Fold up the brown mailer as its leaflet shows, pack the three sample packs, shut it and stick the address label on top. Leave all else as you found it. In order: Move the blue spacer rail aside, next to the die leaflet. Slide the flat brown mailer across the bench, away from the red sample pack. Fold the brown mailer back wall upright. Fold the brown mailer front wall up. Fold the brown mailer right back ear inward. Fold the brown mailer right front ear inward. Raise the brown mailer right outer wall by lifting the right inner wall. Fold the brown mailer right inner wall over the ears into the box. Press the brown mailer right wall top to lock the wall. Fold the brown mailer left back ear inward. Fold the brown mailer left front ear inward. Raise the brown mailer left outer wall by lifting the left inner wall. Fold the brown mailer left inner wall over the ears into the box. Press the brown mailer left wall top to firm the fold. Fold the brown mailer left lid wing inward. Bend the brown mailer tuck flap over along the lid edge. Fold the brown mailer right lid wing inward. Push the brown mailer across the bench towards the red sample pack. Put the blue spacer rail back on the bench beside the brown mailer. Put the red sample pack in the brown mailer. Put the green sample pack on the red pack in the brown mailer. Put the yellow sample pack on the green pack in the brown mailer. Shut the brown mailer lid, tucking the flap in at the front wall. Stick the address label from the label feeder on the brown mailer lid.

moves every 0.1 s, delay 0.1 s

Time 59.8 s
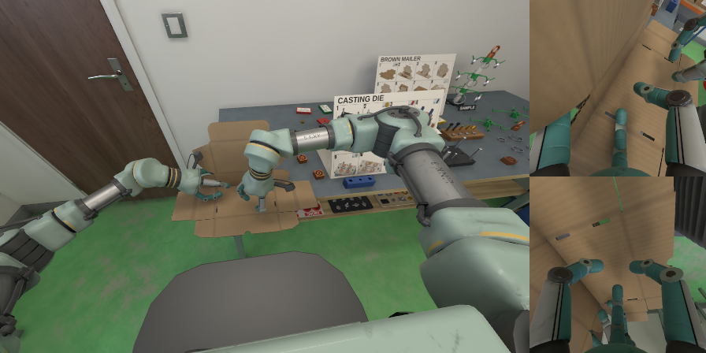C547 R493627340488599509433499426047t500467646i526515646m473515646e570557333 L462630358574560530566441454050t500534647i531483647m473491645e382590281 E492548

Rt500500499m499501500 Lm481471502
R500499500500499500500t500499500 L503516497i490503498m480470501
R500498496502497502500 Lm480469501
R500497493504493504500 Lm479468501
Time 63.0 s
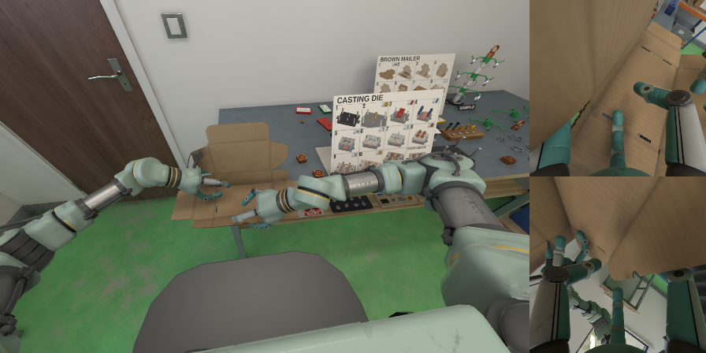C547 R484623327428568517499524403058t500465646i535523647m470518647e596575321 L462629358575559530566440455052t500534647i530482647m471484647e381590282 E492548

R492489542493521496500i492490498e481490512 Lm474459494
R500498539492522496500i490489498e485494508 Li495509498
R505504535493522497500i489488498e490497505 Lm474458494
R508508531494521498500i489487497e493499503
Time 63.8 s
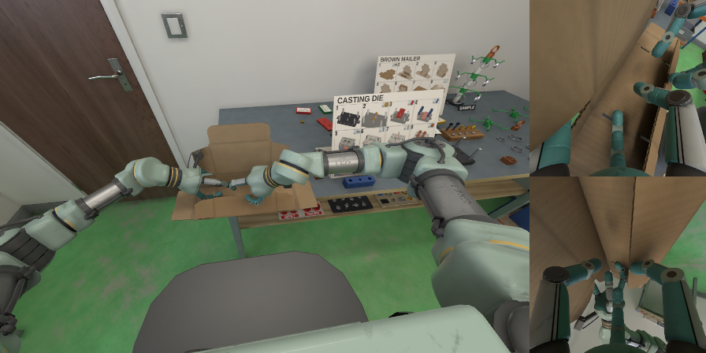C547 R484622349444576534458509410048t500465646i522514644m470518647e587571327 L462629358575560530566440455052t500534647i530483647m471483647e381590282 E492548

Ri507494502
Ri509494502
Ri511495503
Ri513495503 Lm472459494
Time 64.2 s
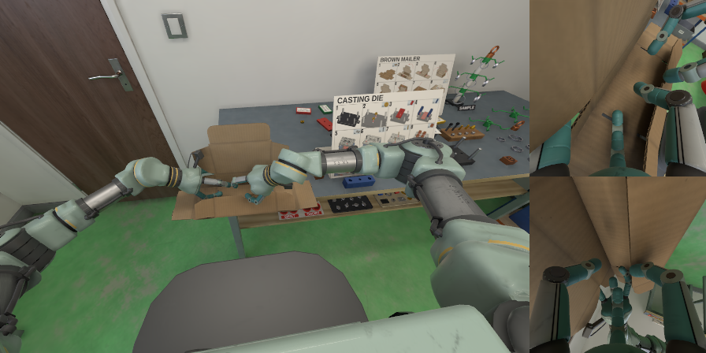C547 R485622350446577535453507412048t500465646i520517644m470518647e586571327 L463629359575559530566440455052t500534647i530483647m471483647e382590282 E492548

R502503503i515495503
R507497492501496498500i516495503 Li495508497
R513490478500490496500i518495504
R522490465499487495500i519495503
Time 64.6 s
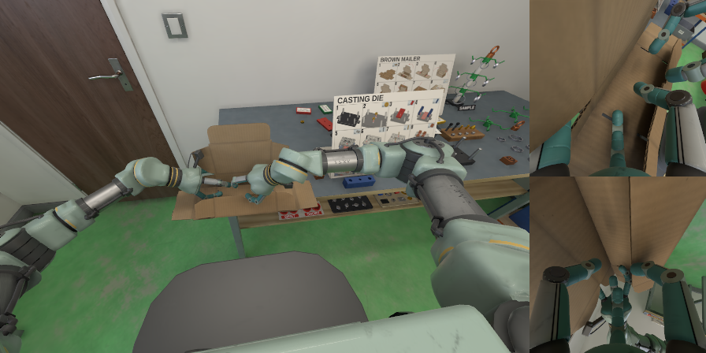C547 R486621349446577534455507411050t500465646i523517645m470518647e587571327 L463629358575559530566440455052t500534647i530483647m471483647e382590282 E492548

R529494460498486495500i516497502 L499517498m472459494
R535496464497490497500i509497500e534486485 L499516498
R539493473496495498500
R543484486495501500500i500499499 Lm471459494
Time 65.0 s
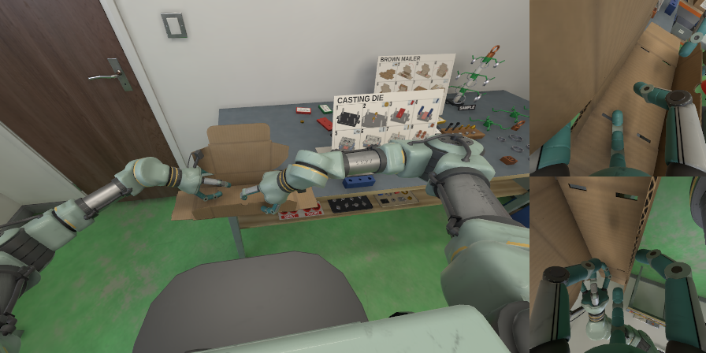C547 R495619336445580525467507406060t500465646i542511648m470518647e595567323 L462629358575560529566440455052t500534647i530483646m471483647e381590282 E492548

R545477498494505501500i492503499
R547477515493509502500i490504499 Li495507498
R548483529492513502500i492502499
R548490539491515502500i494504500
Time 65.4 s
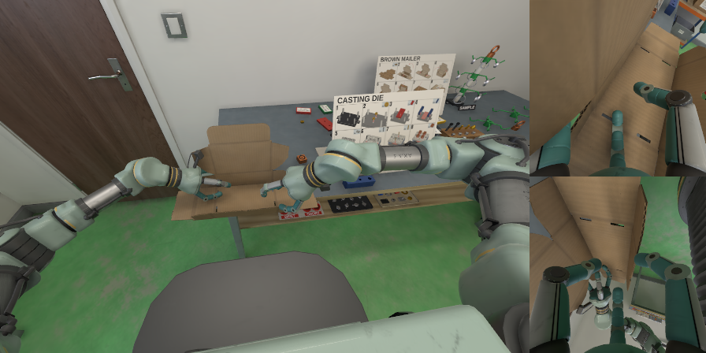C547 R511613336446581523461500408056t500465646i535514647m470518647e610561315 L462629358575560530566440455052t500534647i530483646m471483647e381590282 E492548

R548494543490516502500i496503500e525491477
R541506546490518503500e515498485
R533521548489520503500e504506495 Lm471460494
R525535549488523503500e494515504
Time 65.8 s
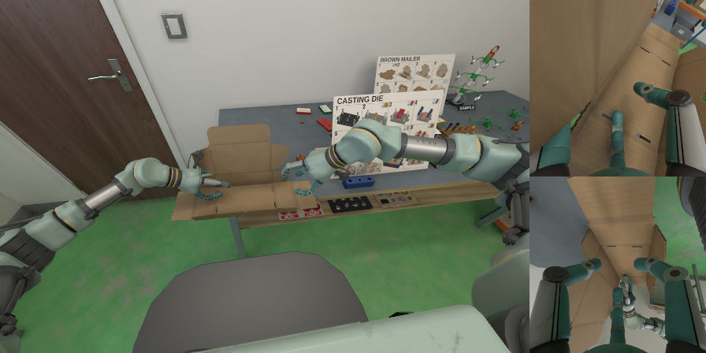C547 R526612351448582524445489418054t500465646i531517647m470518647e619558307 L462630358575560530566440455052t500534647i530483646m471483647e381590281 E492548

R521540550488524503500e490517508
R514538546489522503500e486518511 Li495507499
R506534538491519502500
R492525521494512502500
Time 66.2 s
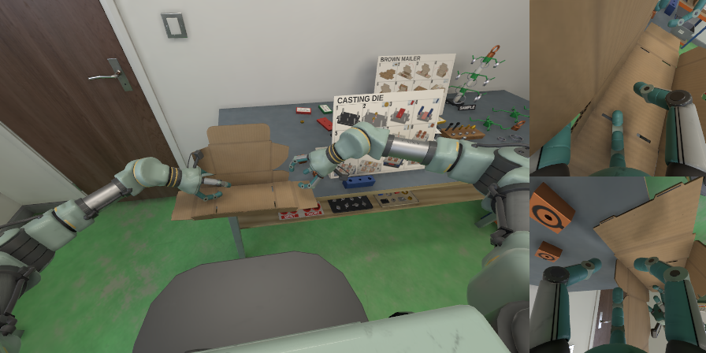C547 R533625367451583525426476437054t500465646i531517647m470518647e616563308 L462629358575560530566440455052t500534647i530483647m471483647e381590281 E492548

R480516502497505500500 Li496506498
R477507486499494500500
R481502476500486500500
R483499473500483500500
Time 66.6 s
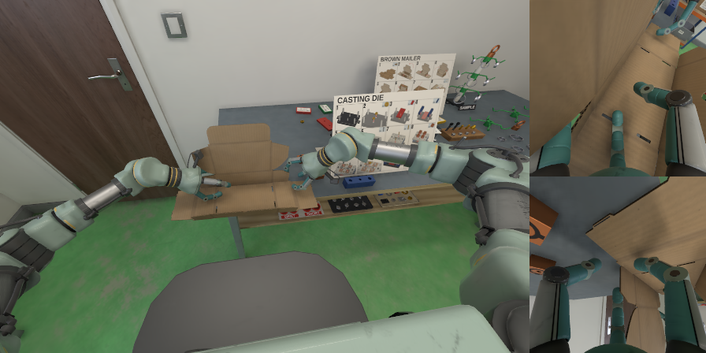C547 R528630368451584524424473441054t500465646i531517647m470517647e611567312 L462629358575559530566440455052t500534647i530483647m471483647e381590281 E492548

R479498472500484500500
R471498476 Lm471461495
R465498481500497500500
R464499488500506500500m500503500
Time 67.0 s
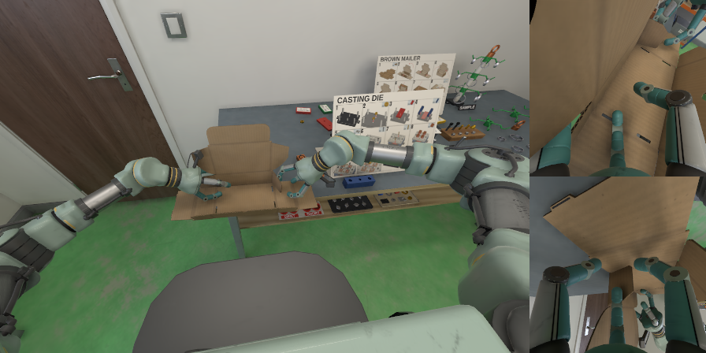C547 R521630359448584516435472430053t500465646i531517647m470516646e610567313 L462629358575560530566440455052t500534647i530483646m471483647e381590281 E492548

R464500494500513500500 Li497505499
R468500500500519500500m499503500
R471500505500522500500e474507515
R476500508500520500500m498502501
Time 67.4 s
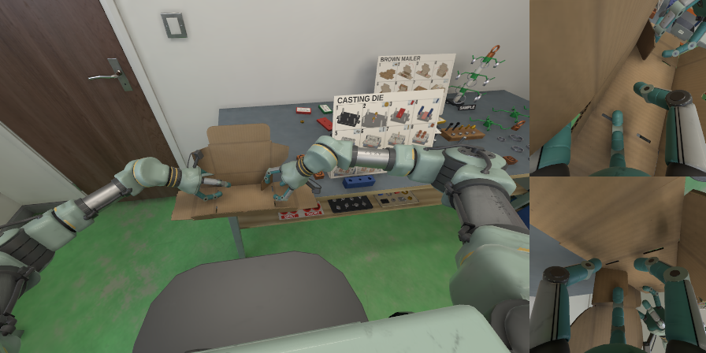C547 R510630357451584523425472440054t500465646i531517647m471518646e604570317 L462629358575559530566440455053t500534647i530483647m471483647e381590281 E492548

R481500510500516500500
R488500509500510500500
hold
Rm498500500 Li497506498
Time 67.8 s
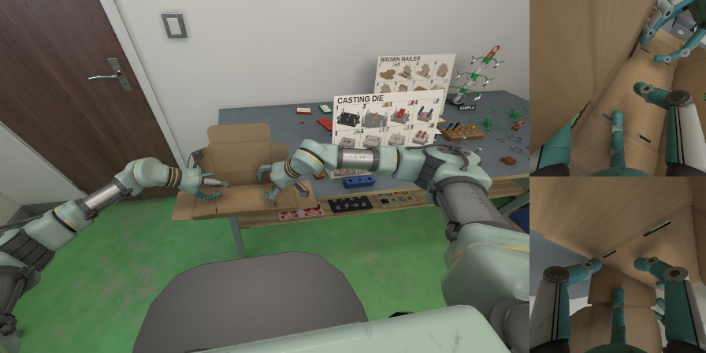C547 R504630360455584532416472454054t500465646i531517647m472519647e597572321 L463629358575559530566440455053t500534647i531482647m471483647e381590281 E492548

R499500501500501500500m496499501
Rm495499501 Lm471462495
R500500501
Rm494499501 Li495507498
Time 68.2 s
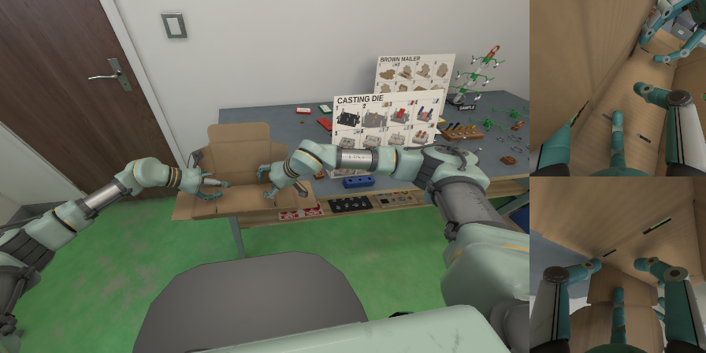C547 R504630361456584532415472455053t500465646i531517647m472518646e596572322 L462629358575559530566440455054t500534647i531482647m471483647e381590281 E492548

hold
R506495496499495497500m494499501
R514487489497489495500m493499501
R520478485497481492500
R521473485497474490500
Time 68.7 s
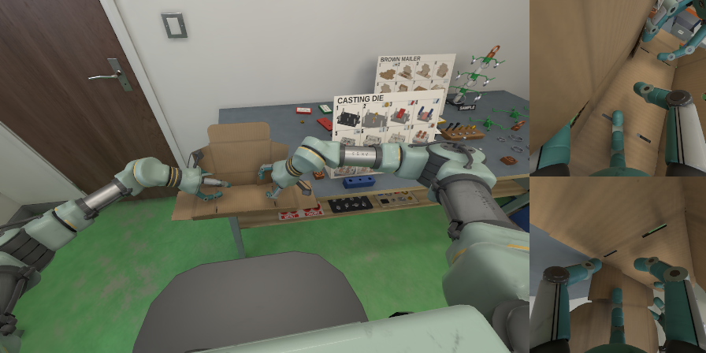C547 R506628358456586528418474450056t500465646i531517647m467517647e598570321 L463629358575559529566440455053t500534647i531482647m471483647e381590281 E492548

R520470488499469488500m499500500 Li494507498
R518469491500467487500
R520472480505470498500m503500499
R524479463509475514500m504500499e552500462 Li495507498
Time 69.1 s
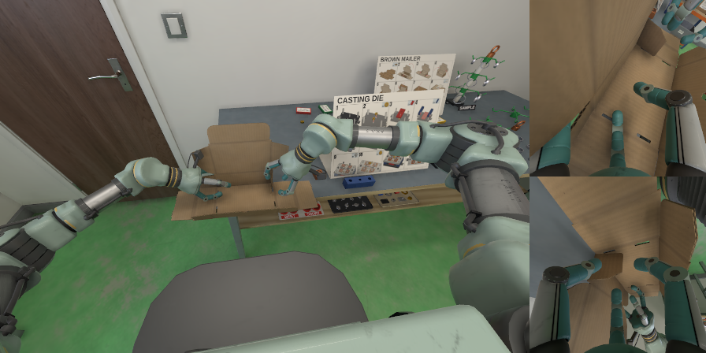C547 R513620354460591514434483427056t500465646i531517647m466517647e601558321 L462629358575559530566440455053t500534647i530482647m471483647e381590281 E492548

R529485447512479529500e575519435
R531488439513482536500e578523419
R528492441513484535500 Lm470462495
R523499446512487531500
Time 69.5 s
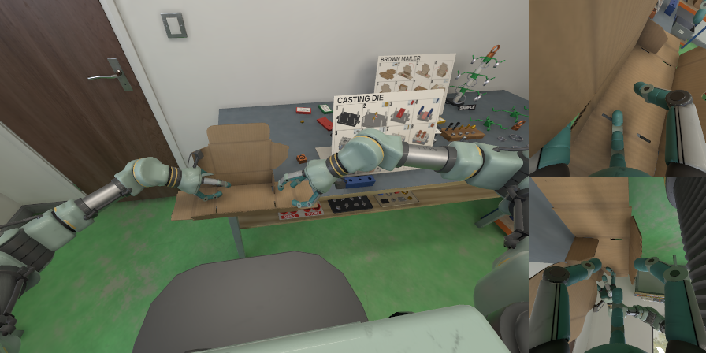C547 R522613337433573511464480409054t500465646i531517647m469517646e621560304 L462629358575560530566440455053t500534647i530483647m471483647e381590281 E492548

R514513454509491523500
R506530462
R497545475
R491553489
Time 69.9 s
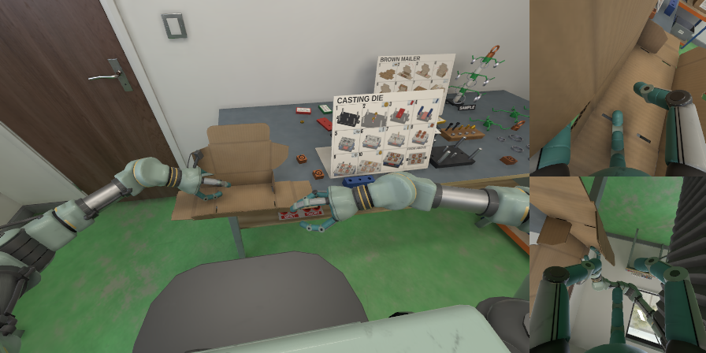C547 R526618321416553510478482404054t500465646i531517647m469517646e634566284 L462629358575559530566440455053t500534647i530483647m471483647e381590282 E492548

R489548504501499500500
R492532516502498500500 Lm470463495
R497516523506496497500
R500503526510493493500
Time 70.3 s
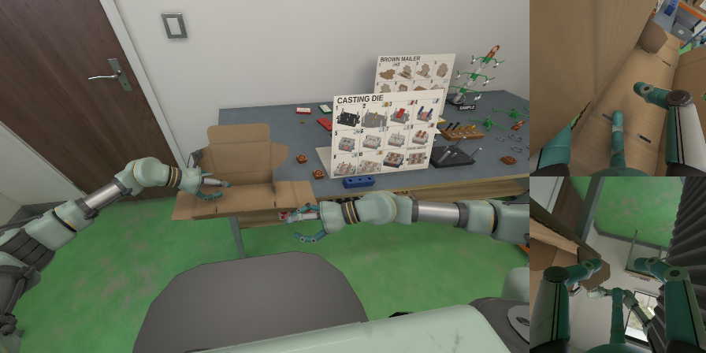C547 R523632323416553509479484404054t500465646i531517647m469517646e631574286 L462629358575560530566440455053t500534647i530483647m470483647e381590282 E492548

R499497525513489488500
R497495523514488484500
R495494520511488480500
R493494517508489477500e478481536
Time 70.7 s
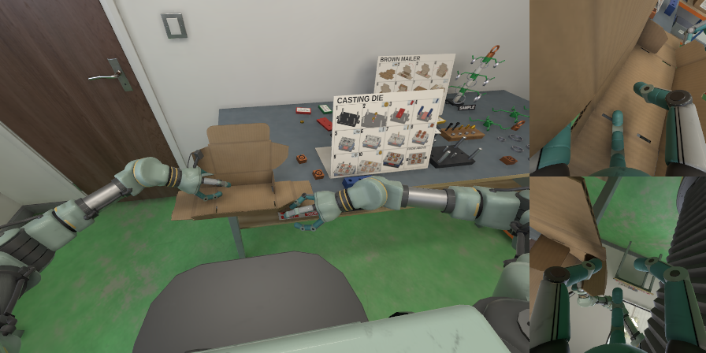C547 R523633330422562507490500400054t500466646i531517647m469517646e627573292 L462629358575560530566440455053t500534647i530483647m470483647e381590282 E492548

R491493515505490475500e472478541
R489493513502492473500t500498501e466474545
R488493512500494472500e460475546
R486493511498495472500e453472547
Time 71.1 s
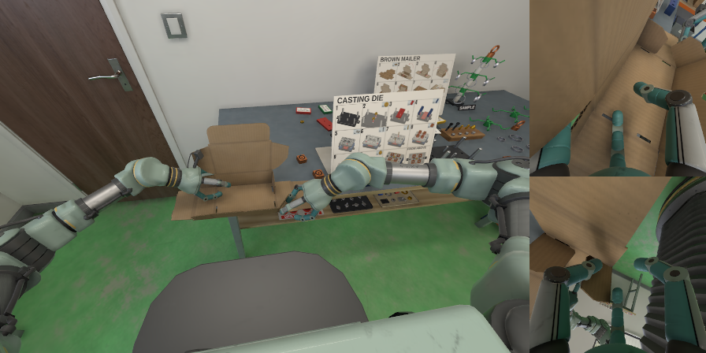C547 R521631335442582503503506400054t500466647i531517647m469517646e619567305 L462629358575560530566440455053t500534647i530483647m470483647e381590282 E492548

R483493510497497471500t500498500e443471548
R476492509497499470500
R471493506499498473500
R466494503501494481500m498498501 Li496506498
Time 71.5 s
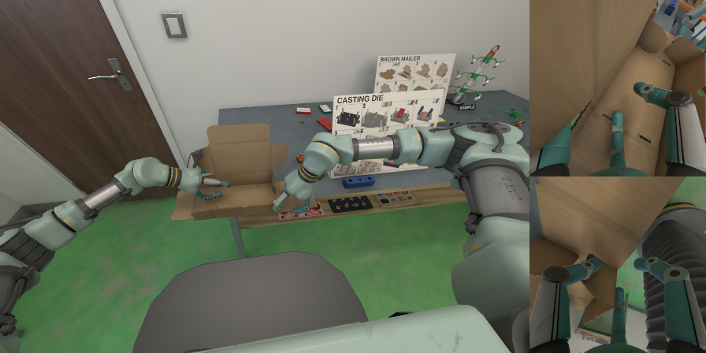C547 R517630338472596499507501400054t500464647i531517647m471519646e602557321 L462629358575560530566440455053t500534647i530483647m470483647e381590281 E492548

R466496498500498489500
R467498493498509495500
R469499490496521498500t500501500m498496500
R472499488496527499500
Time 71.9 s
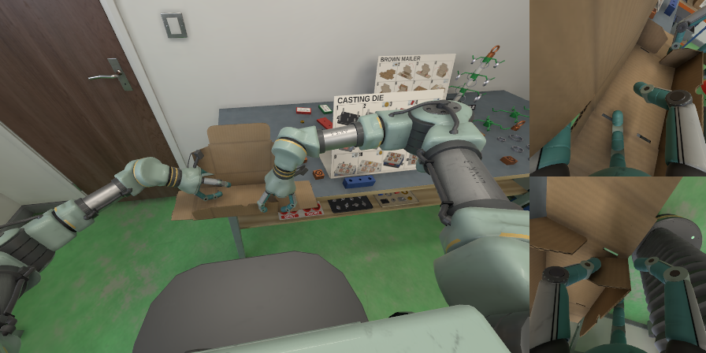C547 R507628337486599499505499400055t500464647i531517647m470519647e583552330 L463629358575559530566440455053t500534647i530483646m470483647e381590281 E492548

R477499489496529500500m498496500
R481499489496528500500
R484499491496527500500t500501500
R486499491496526500500
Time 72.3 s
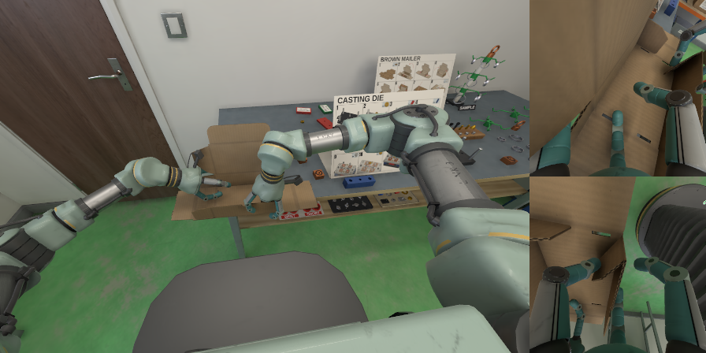C547 R499628334486599499472495404054t500464647i531517647m470517647e576555332 L463629358575559530566440455053t500534647i530483646m470483647e381590281 E492548

R489499493497521500500 Li496506499
Rt500502499m497498499
hold
hold
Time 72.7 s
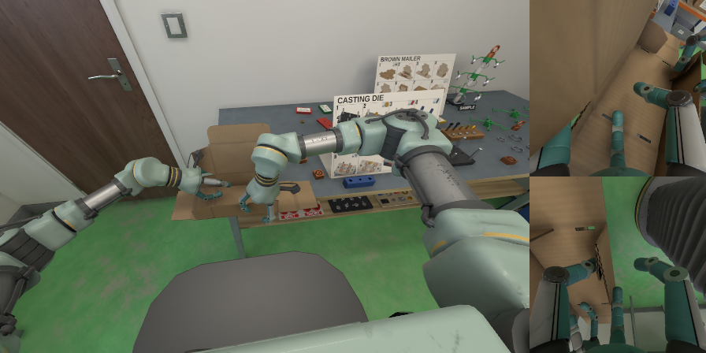C547 R496628332486599499452492413053t500464647i531517647m471516646e573558333 L463629358575559530566440455053t500534647i530483647m470483647e381590281 E492548

Rt500502500
Rm496500501 Lm470464495
R500498501
R502493502500495500500m496501501
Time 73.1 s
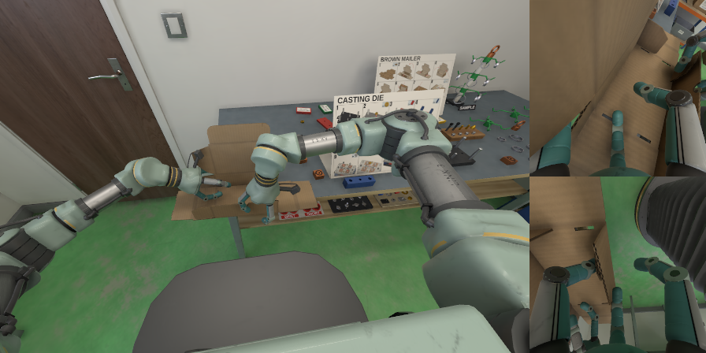C547 R496628331486599499452492413053t500465647i531517647m470516646e573558333 L463629358575559530566440455053t500534647i530483647m470483647e381590281 E492548

R504486504501490500500
R507478505502486500500
R509473505502484500500 Li497506498
R512467505502485500500m499500500
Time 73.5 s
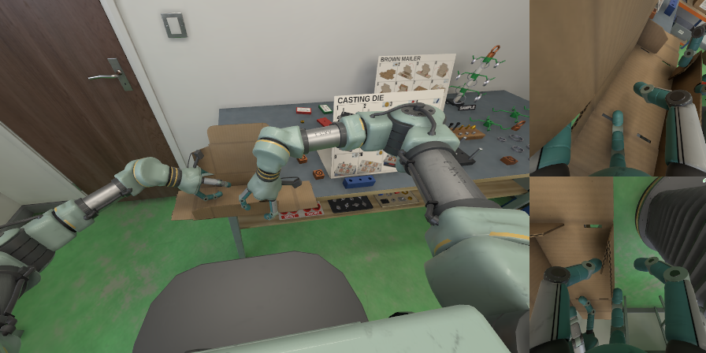C547 R498623333486599499462493408055t500466647i531517647m467518647e575555332 L463629358575559530566440455053t500534647i530483647m470483647e381590281 E492548

R516465505502485501500m500499500
R524473505503486508500t500499500m501500500 Li497505498
R533485504504486515500m502500500
R539495504505486521500m502500500
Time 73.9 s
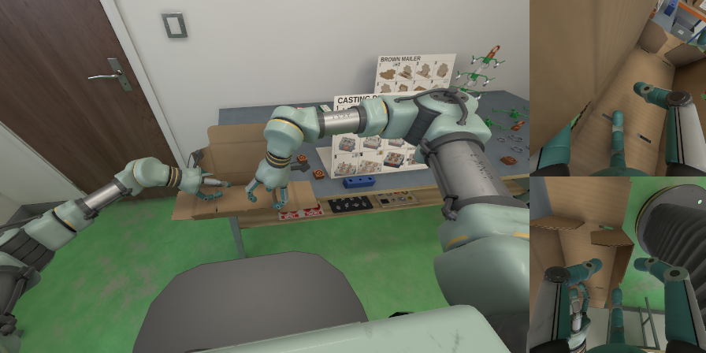C547 R504613334482598499479495402055t500466647i531517647m467517647e581547331 L463629358575559530566440455053t500534647i530483646m470483647e382590281 E492548

R542499503505486523500m502500500e578520459
R542500504505486524500
R541500503506486524500
R535506502510485523500
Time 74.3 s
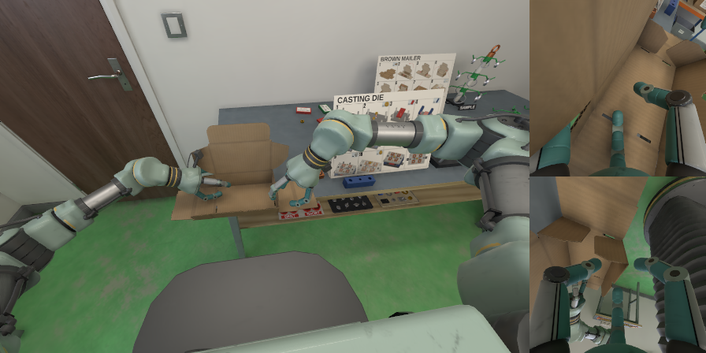C547 R516612335456590499497498400054t500465647i531517647m469518647e606553318 L462629358575560530566440455053t500534647i530483646m470483647e381590281 E492548

R528512500515483521500
R522518498519481521500
R520520497521481520500 Li496505499
R520521497521482520500
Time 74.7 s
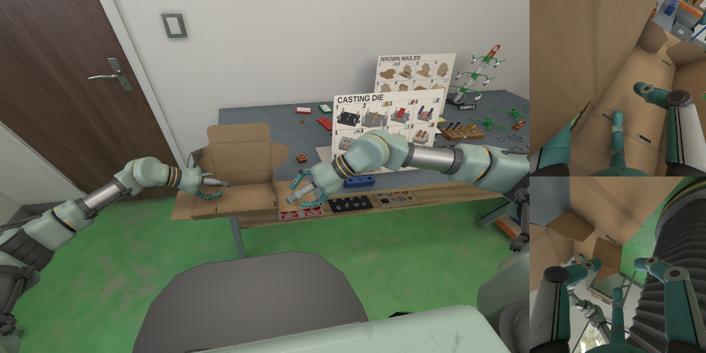C547 R525616335435576502515516402054t500465647i531517647m469518647e623561302 L462629358575559530566440455053t500534647i530483646m470483647e381590281 E492548

R521521497520483519500
R522528494516487514500
R523536491510492509500
R518542492
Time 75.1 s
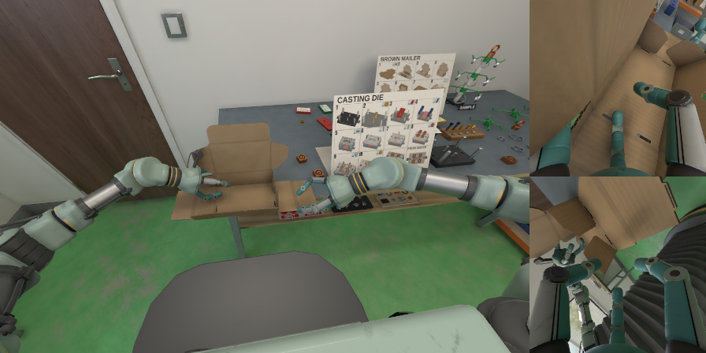C547 R533624334420561503527540412054t500465647i531517647m469518647e630567290 L462629358575559530566440455053t500534647i530483646m470483647e381590281 E492548

R510542499
R502530513
R497515528
R496502538
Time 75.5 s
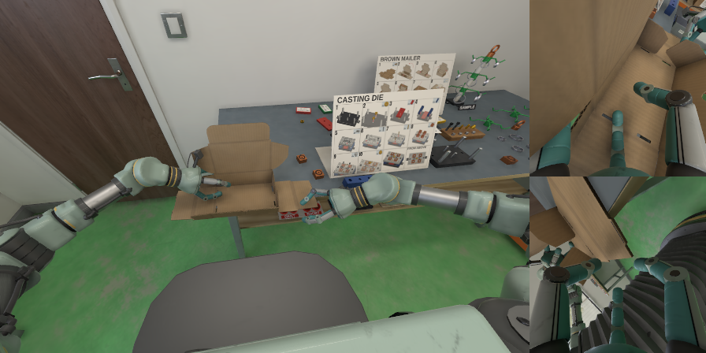C547 R536636335419558503527543414054t500465647i531517647m470518647e630574287 L462629358575559530566440455053t500534647i530483647m470483647e381590282 E492548

R495496541
R495489531501500499500
R495481517
R494468505502501496500
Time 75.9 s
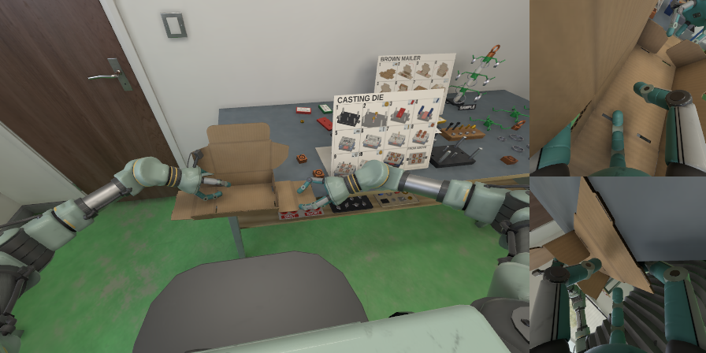C547 R535635346419559503528543414054t500465647i531517647m470518647e625576294 L462629358575560530566440455053t500534647i530483646m470483647e381590281 E492548

R490456499504502494500 Li497505499
R483447497505503492500 Lm470464496
R475446496505503492500
R466451495505503491500
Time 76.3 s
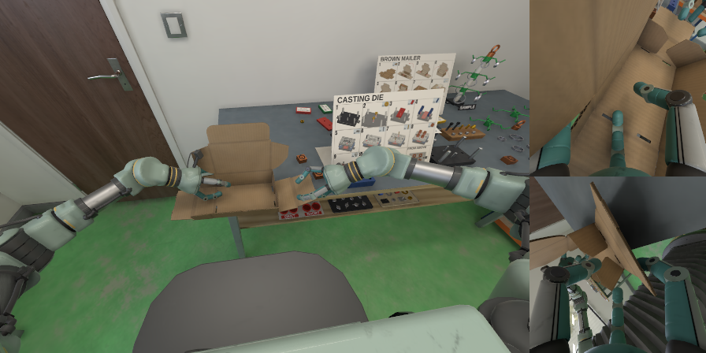C547 R532621347423564508529545415055t500465647i532518647m470518647e626569295 L462629358575559530566440455053t500534647i530483647m470483647e381590281 E492548

R459457495505503491500
R452465494504503492500i497499499
R448473495503503493500i497498499
R448482495502502495500
